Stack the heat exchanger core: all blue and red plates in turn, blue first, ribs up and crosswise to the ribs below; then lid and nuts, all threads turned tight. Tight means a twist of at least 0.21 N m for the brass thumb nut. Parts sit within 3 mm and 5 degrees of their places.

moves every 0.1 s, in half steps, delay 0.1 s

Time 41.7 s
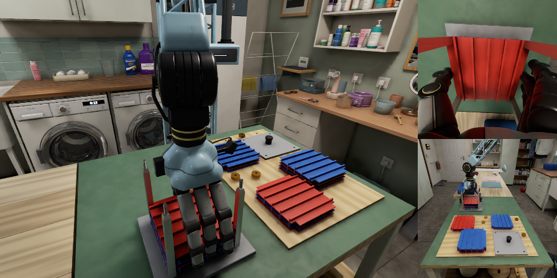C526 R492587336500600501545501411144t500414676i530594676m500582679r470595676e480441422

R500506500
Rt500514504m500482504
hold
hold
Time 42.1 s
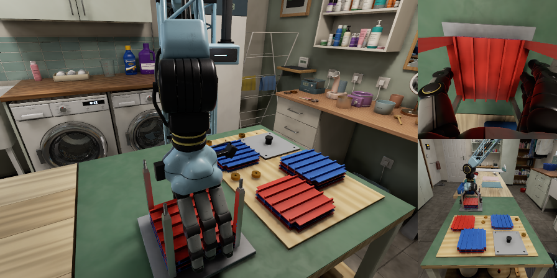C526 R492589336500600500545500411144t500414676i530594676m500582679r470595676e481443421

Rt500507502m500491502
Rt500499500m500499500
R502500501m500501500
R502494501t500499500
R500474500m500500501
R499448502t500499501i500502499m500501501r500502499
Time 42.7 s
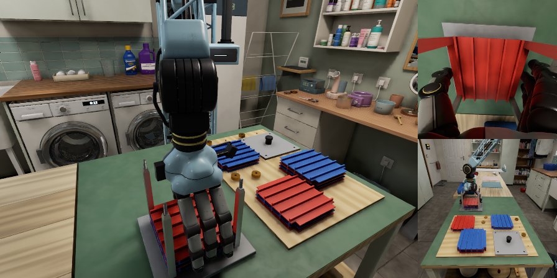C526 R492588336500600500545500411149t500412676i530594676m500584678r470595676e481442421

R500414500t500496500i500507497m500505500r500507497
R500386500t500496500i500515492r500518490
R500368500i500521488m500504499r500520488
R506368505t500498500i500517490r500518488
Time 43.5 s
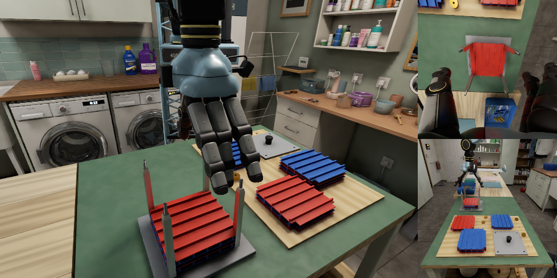C526 R500547341500600499545499411152t500407676i530620661m500590678r470622659e483415437

R612492574i500502498
R613498575
R613500575
R613502575500498500500
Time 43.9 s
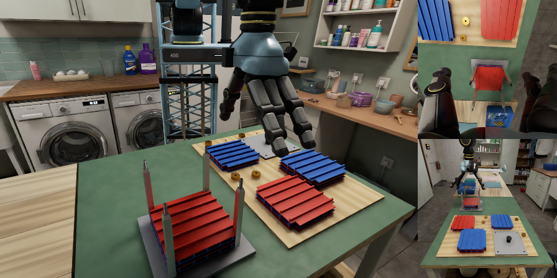C526 R524544357500600500545500411152t500407676i530624657m500590678r470625657e496406445

R613506575
R612512577
R612522574501500498500
R609532572
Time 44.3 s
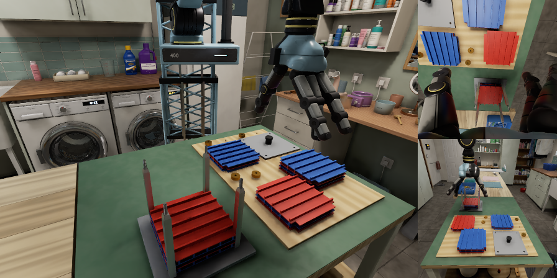C526 R549546374500600499545499411152t500407676i530624657m500590678r470625657e509402453

R604548568
R598564566
R584584558
R568598546
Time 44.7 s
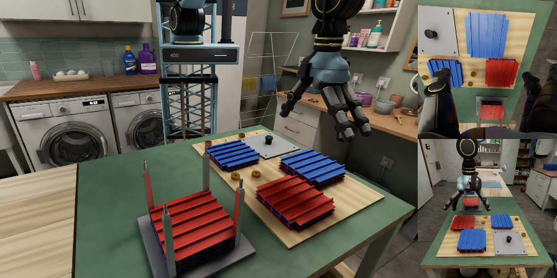C526 R572556389500600500545500411152t500407676i530624657m500590678r470625657e523406456

R543600530498500499500
R522590517
R510566507
R503544502
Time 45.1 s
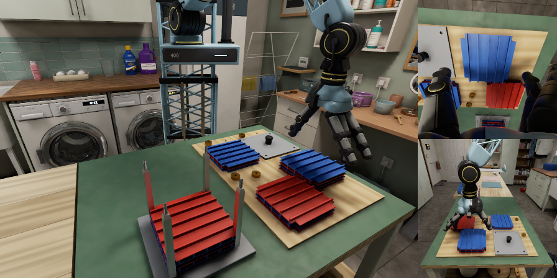C526 R583577396500600500545500411152t500407676i530624657m500590678r470625657e535418452

R500522500
R498508499
hold
hold
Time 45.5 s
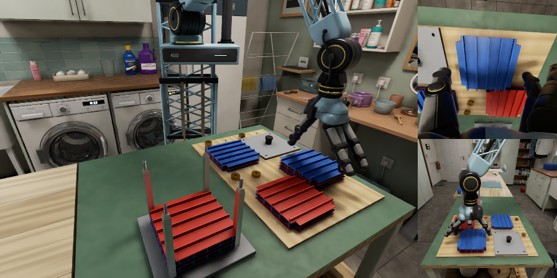C526 R584583396500600499545499411152t500407676i530624657m500590678r470625657e537422450

hold
R499512502
R499526502
R500534500
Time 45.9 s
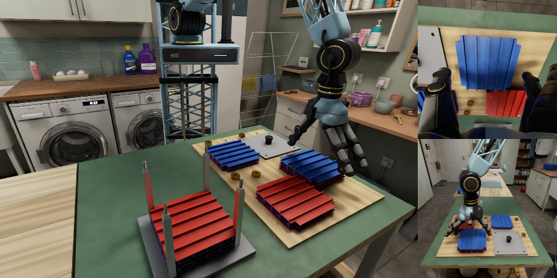C526 R583584396500600499545499411152t500407676i530624657m500590678r470625657e537423450

R501530498
R500526500
R499520502
R499512502
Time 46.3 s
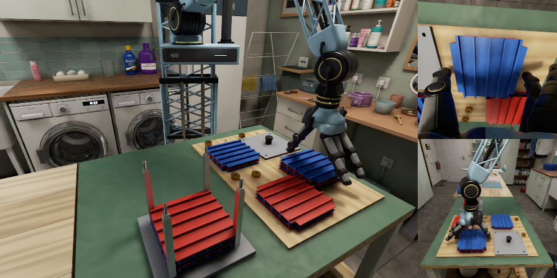C526 R584591396500600499545499411152t500407676i530624657m500590678r470625657e539428448

hold
hold
hold
Rt500503500m500496500
Rt500505500m500495500
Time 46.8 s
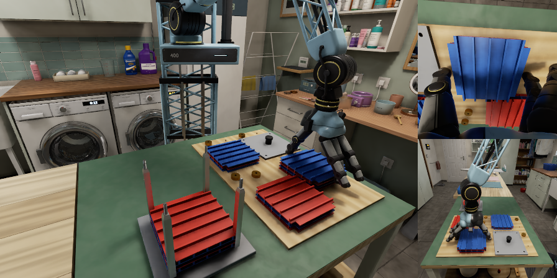C526 R583592396500600499545499411152t500407676i530624657m500590678r470625657e539429447

Rm500495500
Rt500504500m500496500
Rt500504500m500495500
Rt500499500m500499500
Rt500504502i500497502m500492503r500499501
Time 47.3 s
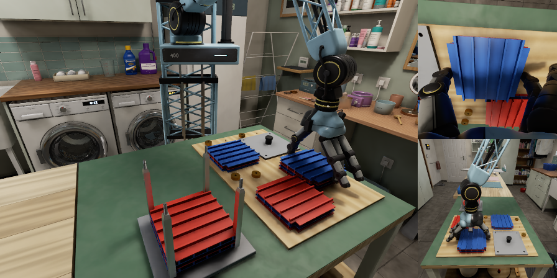C526 R583592396500600499545499411147t500413676i530624657m500584678r470625657e539429447

R500498500t500509503i500493506m500484504r500495505
R500494500t500513504i500492506m500480505r500491508
R500488500i500492506r500492507
R498470499t500513503i500492506m500480504r500492506
R497448498500502500500i500492505m500481503r500492506
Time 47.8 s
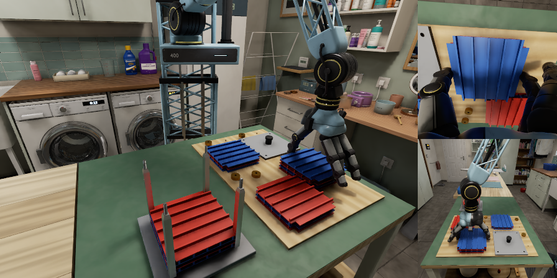C526 R584590396500600499545499411145t500413677i530615664m500582679r470616664e539428448

R489416494500510500500i500492505r500494504
R477392488500522500500i500492505
R458382473502540501500i500492505
R439388461502556501500i500492504r500497502
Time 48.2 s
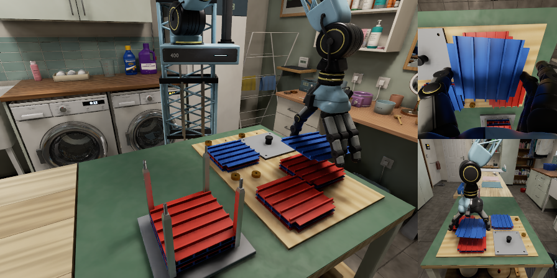C526 R581574395501600499538498407144t500414677i530607670m500582678r470608670e534416453

R423406449502564501500i500492504m500480504r500495503
R408422443502566501500i500493504e453462510
R397442435502566501500
R390456430500566500500
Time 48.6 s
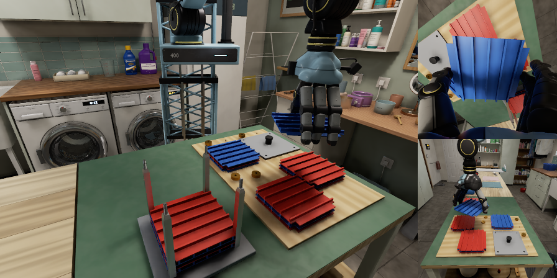C526 R562552383500600499486499401144t500414676i530596676m500582678r470604673e525404458

R387472430500566500500r500498501
R387480430502566501500
R386490429502566501500
R384496428500564500500m500481504r500498501
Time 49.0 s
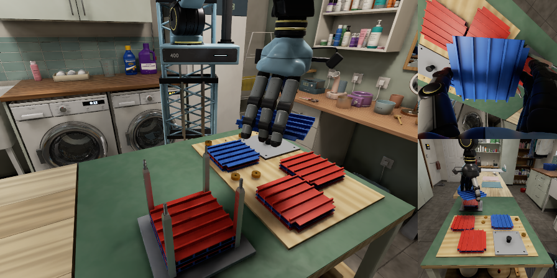C526 R538546368500600500440500420144t500414676i530595677m500582678r470602673e517403455

R386498429500558500500
R385498431500550500500
R383504429499532502500
R387506430499516502500
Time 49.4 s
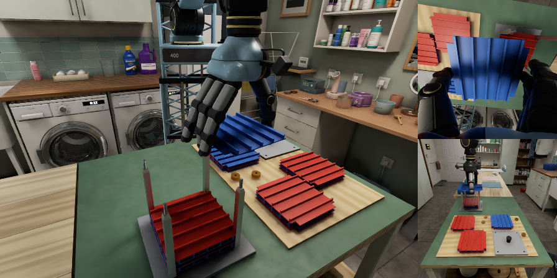C526 R512546352500600501413501451144t500414676i530595677m500582678r470601674e510408447

R402512441r500498501
R419518451
R448522469
R475524484
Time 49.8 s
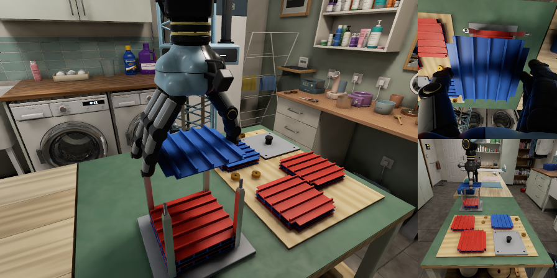C526 R492549340500600501411501455144t500414676i530595677m500582678r470599675e500417438

R492516494
R498506499
R500500500
hold
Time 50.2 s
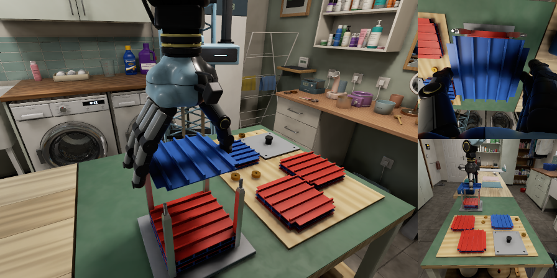C526 R490552339500600501411500455144t500414676i530595677m500582678r470599675e498420435

hold
hold
R504510491
R509522482
R508534483
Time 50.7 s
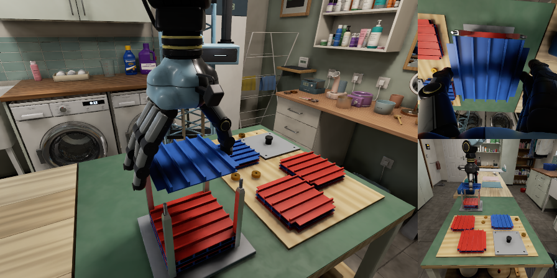C526 R491553338500600500411500455144t500414676i530595677m500582678r470599675e498421434

R503538492
R501540498
R500548500
R500564500
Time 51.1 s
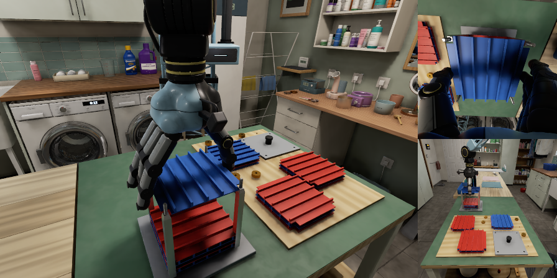C526 R492562336500600501411500455144t500414676i530595677m500582678r470599675e499427431

R499578502
R499584502
R500578500
R500560500
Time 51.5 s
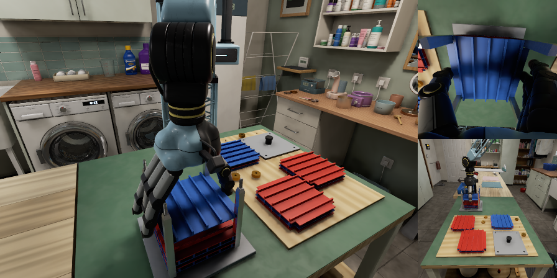C526 R492579336500600501411500455144t500414676i530595677m500582678r470599675e499436426

R500538500
R502518501
R500510503
hold
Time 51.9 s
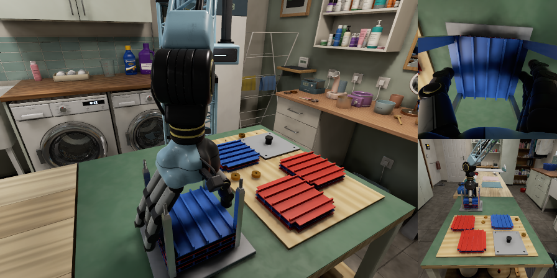C526 R492585336500600501411501455144t500414676i530595677m500582679r470599675e498442423

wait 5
Rt500506502m500491502
R500506500t500500499m500500501
R500504500t500499500m500501500
R499498502
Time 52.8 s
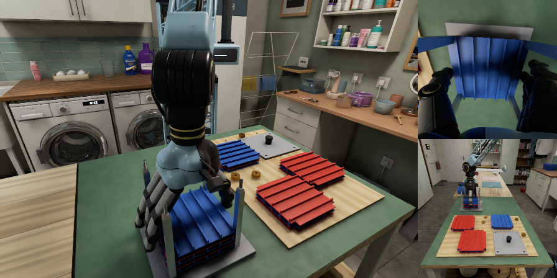C526 R492586336500600500411500455147t500413676i530595677m500583678r470599675e498442423

R499476502t500499501m500500501
R502448501m500501500
R500412500t500496500i500504498m500505500r500503498
R500386500i500517491m500506500r500514491
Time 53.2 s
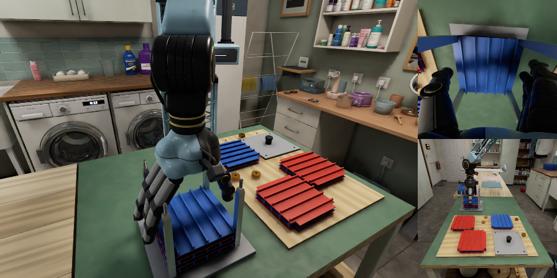C526 R492579336500600500411500455150t500411676i530595677m500584679r470599675e498438425

R503370502i500522486m500505500r500519487
R514372511500496500500t500499500i500520486r500516489
R547396530500484500500i500513490r500512491
R582428554503470500500i500509493r500508494
